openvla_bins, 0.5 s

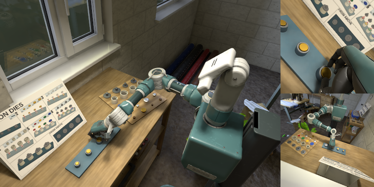R -220 246 1014, -6 77 64, -97 -19 12, 16, tips 17 24 106, 17 67 109, 6 44 66, -10 42 59, -21 41 53. Base. Camera 889, 6 -76 -65

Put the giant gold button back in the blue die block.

132 121 127 128 128 128 68 128 124 128 128 132 127 128 127 133 128 127 132 127 127 133 128 128 128
